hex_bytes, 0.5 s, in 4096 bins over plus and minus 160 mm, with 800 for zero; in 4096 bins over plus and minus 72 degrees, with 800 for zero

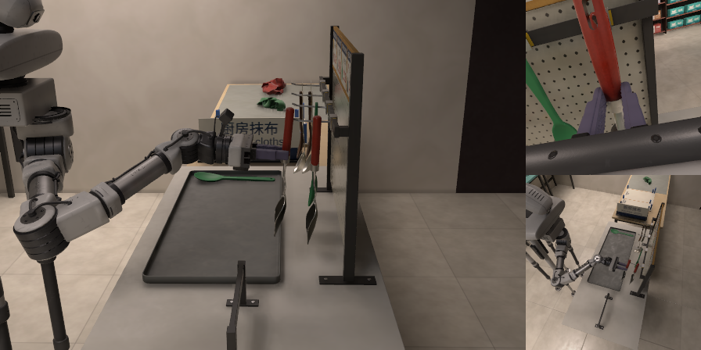R 41 401 1274, 100 8 -5, -5 0 -100, 20. Base. Camera 686, 0 34 94, 100 1 0

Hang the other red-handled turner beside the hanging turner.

7C07FB9537FF848800FFF800800800
